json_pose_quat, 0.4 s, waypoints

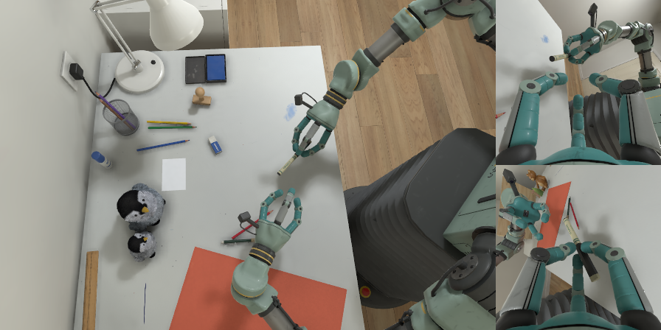R 475 132 130, -8 85 -53, 6 -52 -85, 11, tips 0 -13 147, 12 6 147, -13 6 147. L 413 268 159, 26 -96 -13, 4 -13 99, 39, tips 0 28 147, 24 -14 147, -23 -14 146. Camera 391 480 962, 19 -24 -95, -75 -66 2
{"right": {"position": [0.475, 0.132, 0.130], "rotation": [0.487, -0.872, -0.045, 0.023], "gripper": 0.011, "thumb": [0.000, -0.013, 0.147], "index": [0.012, 0.006, 0.147], "middle": [-0.013, 0.006, 0.147]}, "left": {"position": [0.413, 0.268, 0.159], "rotation": [0.653, 0.746, 0.099, 0.086], "gripper": 0.039, "thumb": [0.000, 0.028, 0.147], "index": [0.024, -0.014, 0.147], "middle": [-0.023, -0.014, 0.146]}}

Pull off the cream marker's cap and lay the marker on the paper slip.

{"right": {"position": [0.458, 0.102, 0.144], "rotation": [0.486, -0.864, -0.114, 0.066], "gripper": 0.000, "index": [0.003, 0.005, 0.143], "middle": [-0.003, 0.004, 0.143]}, "left": {"position": [0.418, 0.251, 0.149], "rotation": [0.652, 0.747, 0.100, 0.086], "middle": [-0.024, -0.014, 0.147]}}
